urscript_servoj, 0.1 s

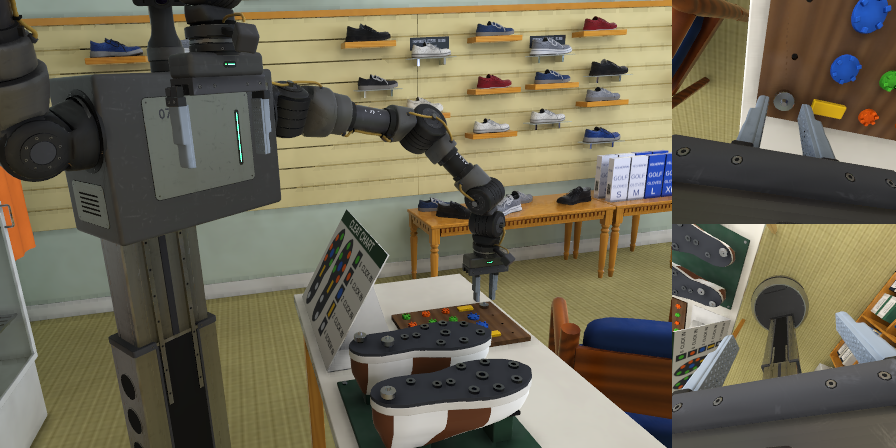R joints 161 14 -129 125 -36 47 -160, 365 -125 1356, 0 0 -100, 0 -100 0, 110. L joints 66 70 -120 65 -39 12 55, 355 684 846, 0 0 -100, -62 -79 0, 34. Torso joints 892. Base. Camera 908 -529 1442, -64 72 -28, 76 65 -5
servoj([2.8018, 0.2455, -2.2446, 2.1856, -0.6309, 0.8189, -2.7839]) # right
rq_move(0) # right
servoj([1.1605, 1.2192, -2.0897, 1.1264, -0.6763, 0.2110, 0.9570]) # left
rq_move(175) # left
set_torso([0.892])
set_base([0.000, 0.000, 0.0000])

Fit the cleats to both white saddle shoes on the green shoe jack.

servoj([2.8014, 0.2452, -2.2451, 2.1848, -0.6311, 0.8192, -2.7848]) # right
servoj([1.1417, 1.2049, -2.0876, 1.1076, -0.6619, 0.2176, 0.9600]) # left
set_base([0.000, 0.000, -0.0003])
